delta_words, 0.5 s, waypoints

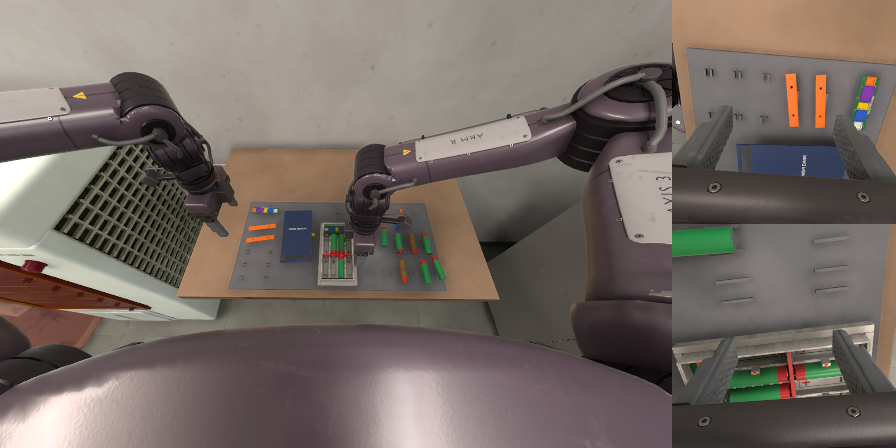R 66 560 268, 0 100 -3, -3 -3 -100, 76. L -268 464 308, 0 100 0, 2 0 100, 80. Base. Head 0 58. Camera 621, 0 85 53, 100 0 0

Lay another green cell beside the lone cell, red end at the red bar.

R right 81 down 5 away 59 tipaway 2 cw 1 L up 1 B500500500
